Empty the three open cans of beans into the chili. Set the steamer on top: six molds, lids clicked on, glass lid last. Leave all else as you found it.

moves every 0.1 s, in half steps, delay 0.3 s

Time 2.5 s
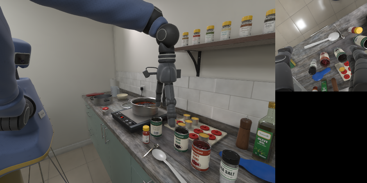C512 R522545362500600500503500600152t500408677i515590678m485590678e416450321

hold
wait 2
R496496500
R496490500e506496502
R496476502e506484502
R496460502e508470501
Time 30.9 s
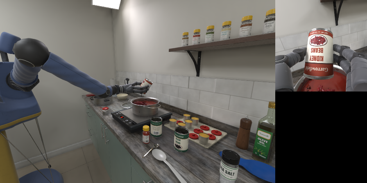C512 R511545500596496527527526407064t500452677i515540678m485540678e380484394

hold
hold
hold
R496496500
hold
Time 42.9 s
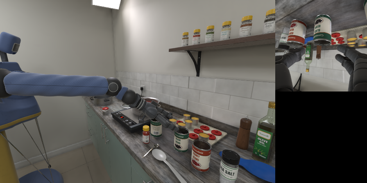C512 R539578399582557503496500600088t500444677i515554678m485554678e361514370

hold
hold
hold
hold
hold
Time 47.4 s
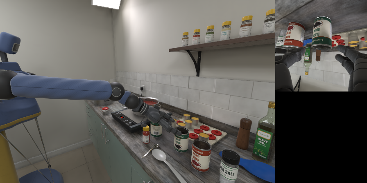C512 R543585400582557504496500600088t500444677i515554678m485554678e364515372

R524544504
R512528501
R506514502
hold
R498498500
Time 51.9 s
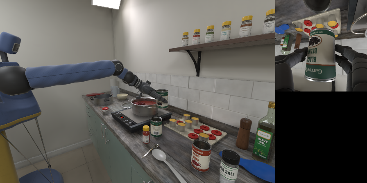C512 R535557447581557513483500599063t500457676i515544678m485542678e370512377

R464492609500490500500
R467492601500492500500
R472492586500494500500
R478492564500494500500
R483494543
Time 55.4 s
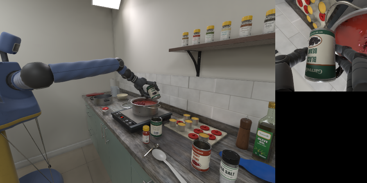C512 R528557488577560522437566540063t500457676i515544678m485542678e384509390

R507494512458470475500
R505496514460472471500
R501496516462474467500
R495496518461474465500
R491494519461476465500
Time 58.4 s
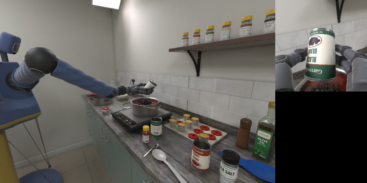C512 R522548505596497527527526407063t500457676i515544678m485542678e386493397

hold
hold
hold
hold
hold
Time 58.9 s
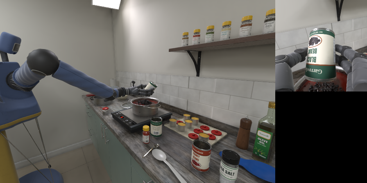C512 R522552505596497527527526407063t500457676i515544678m485542678e388495398

R498498500
hold
hold
hold
hold
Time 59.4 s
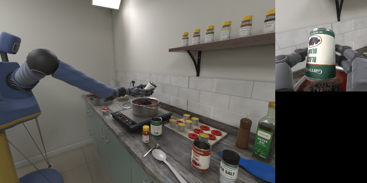C512 R522552505596497527527526407063t500457676i515544678m485542678e387495398

R502498496511500509500
R509500491523502518500
R517500483538504529500
R521504480549506539500
R522502476555508546500
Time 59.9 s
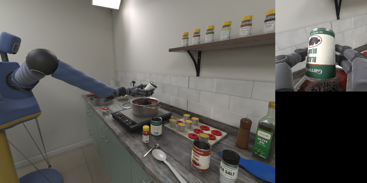C512 R523553504596500527525532409063t500457676i515544678m485542678e387495397

R522502474558512550500e488528479
R520504473560516552500
R516502473562522552500
R512500469564528554500
R506496470566532555500
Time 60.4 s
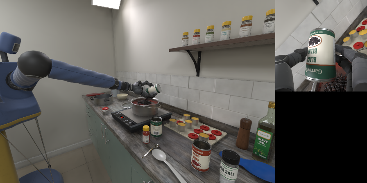C512 R529555499594523524498575434063t500457676i515544678m485542678e383497392

R496494470570540553500e515538507
R490494467572546549500
R487494457571550541500
R489494435569552533500
R499496402562550524500
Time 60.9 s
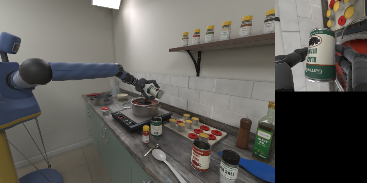C512 R531557491583551522448585497063t500457676i515544678m485542678e384505391

R513498371553546514500e461512461
R521502350545542509500e455514457
R527506340541540507500e461518463
R535510337540542505500e468520470
R541520343540542505500e481528481
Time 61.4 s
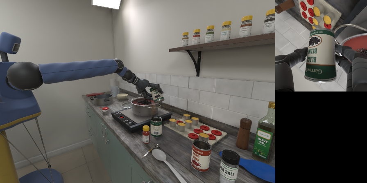C512 R532557466579558518445555564063t500457676i515544678m485542678e378509384

R549532348538542503500e498534494
R556542354538540503500
R555552366536538503500
R546564384530534504500
R531586422520524503500
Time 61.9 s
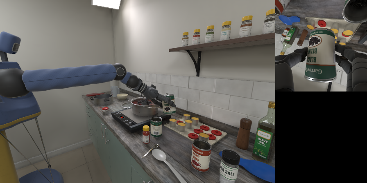C512 R543563424582557509474522594063t500457676i515544678m485542678e370515376

R517606455512514501500
R507614481e523540516
R500606498
R498584506
R496558504
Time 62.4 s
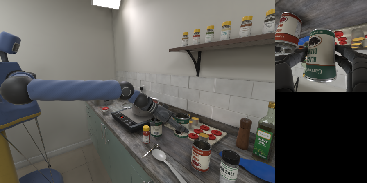C512 R553586400582558504495500600063t500457676i515544678m485542678e373522379

R496530504
R496514502500502500500
hold
hold
hold
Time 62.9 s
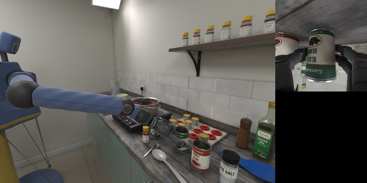C512 R553604400582557504496500600063t500457676i515544678m485542678e375527380

hold
hold
hold
hold
hold
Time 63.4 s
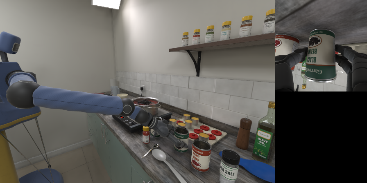C512 R553604400582557503496500600063t500457676i515544678m485542678e376528381

hold
hold
hold
hold
hold
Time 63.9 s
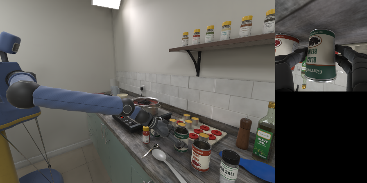C512 R553604401582558503496500600063t500457676i515544678m485542678e376528381

hold
hold
Rt500535489i500472494m500473493
Rt500515497i500488498m500488498
Rt500499500i500501500m500501500
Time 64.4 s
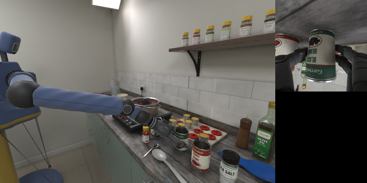C512 R553604401582558503496500600063t500457676i515544678m485542678e376528381

Rt500498500i500502500m500502500
Rt500498500i500503500m500503500
Rt500497500i500503500m500503500
Rt500490500i500510500m500511500
Ri500508500m500509500
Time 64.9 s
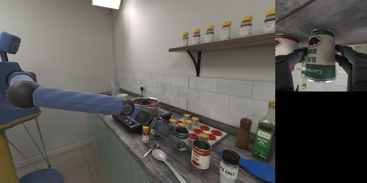C512 R553604401582557503496500600069t500454676i515546678m485544678e376528381

Ri500505500
Rt500498500
hold
hold
R496494500
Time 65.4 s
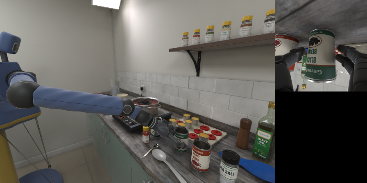C512 R553604401582557503496500600087t500444676i515554678m485554678e376528381

R492484501
R484470501
R470446500
R456424499e468492474
R444410502500498500500e460490467
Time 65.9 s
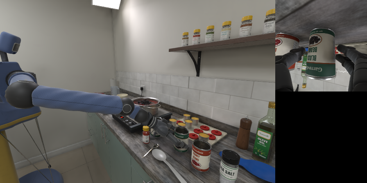C512 R552602401582557503496500600087t500444676i515554678m485554678e375527380

R437406512500496500500
R430422535500492500500
R424442558500486500500
R420462582500482500500e460498475
R413476596502478502500e462502477
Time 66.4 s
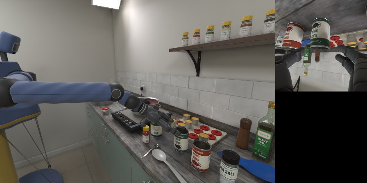C512 R539582402582557504495501600087t500444676i515554678m485554678e363523371

R415486602502478502500e467506480
R422486594500478500500e471500484
R439492572500482500500
R459494551502488502500
R480498527502492502500
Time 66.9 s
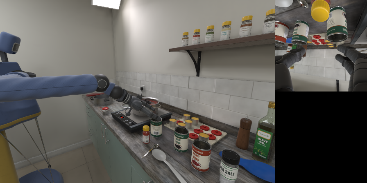C512 R518574425580557517479500598087t500444676i515554678m485554678e350520363

R493498513
hold
R498498502500500500500
hold
hold
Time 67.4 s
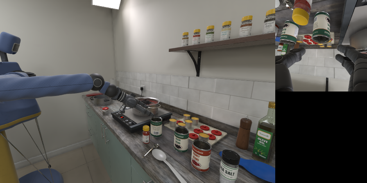C512 R510574434578557524471500596087t500444676i515554678m485554678e346520361

hold
hold
hold
hold
hold
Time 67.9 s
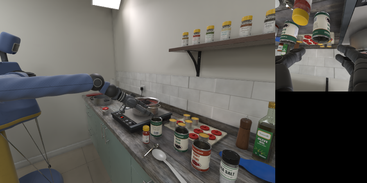C512 R510574434578557524471500596087t500444676i515554678m485554678e346520361

hold
hold
hold
R498496502
R500498502
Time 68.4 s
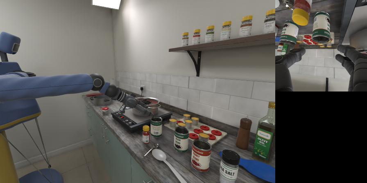C512 R510574434578557524471500596087t500444676i515554678m485554678e346520361

R506506504
R516516505
R529532508
R537546509
R541556513e546526525
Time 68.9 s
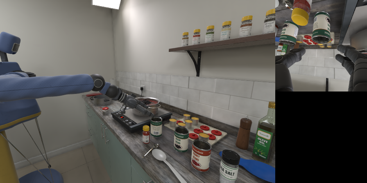C512 R511575434578557524471500596087t500444676i515554678m485554678e346520361

R541558513
R535550514
R525536510
R515522507
R506512504
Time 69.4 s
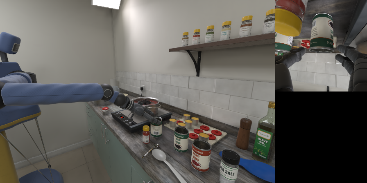C512 R522589436578558524471500596087t500444676i515554678m485554678e355524366

hold
hold
R498496502
hold
hold
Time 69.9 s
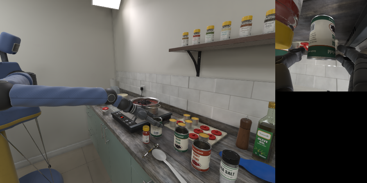C512 R525594437578557524471500596087t500444676i515554678m485554678e360525369

hold
hold
R500496502
hold
hold
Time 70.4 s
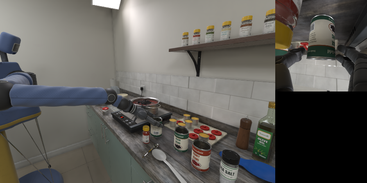C512 R525594437578557524471500596087t500444676i515554678m485554678e360525369

hold
hold
hold
hold
hold
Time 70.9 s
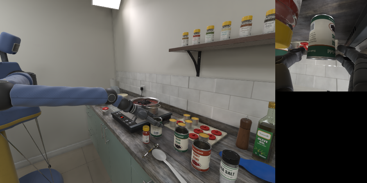C512 R526594437578557524471500596087t500444676i515554678m485554678e360525369

Rt500505500i500495500m500495500
hold
Rt500505500i500495500m500495500
Rt500505500i500495500m500495500
Rt500505500i500495500m500495500
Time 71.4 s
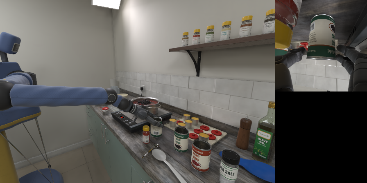C512 R526594437578557524471500596083t500446676i515552678m485552678e360525369

Rt500505500i500495500m500495500
Rt500505500i500495500m500495500
Rt500505500i500500501m500495500
Rt500499500i500501500m500495500
Rt500501500i500499500m500499500
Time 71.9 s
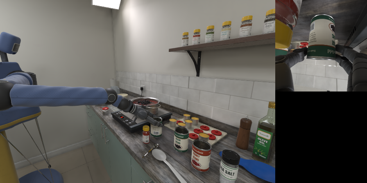C512 R526594437578557524471500596069t500454676i515546678m485545678e360525369

Rt500517497i500486498m500488498
Rt500533492i500475495m500477495
R498494500t500540487i500469493m500469492
R498488500
R498478502t500540486i500467492m500468491
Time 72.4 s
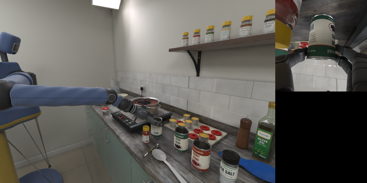C512 R526594437578557524471500596064t500456676i515545678m485541678e360525369

R496458502
R496436500e504494502
R496412500e504494502
R498398500e504486504
R498392502e506480506
